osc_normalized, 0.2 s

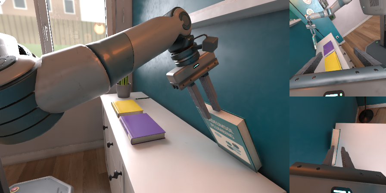R 761 -516 203, 50 -12 -86, -86 0 -51, 28. L 489 263 252, -4 -91 -41, -88 22 -41, 128. Camera 426 -832 361, 35 90 -27, 93 -36 2

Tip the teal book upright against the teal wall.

[0.132, 0.002, 0.064, -0.059, -0.101, -0.034, 0.56, -0.001, -0.001, 0.000, 0.000, 0.000, 0.000, -1.00]
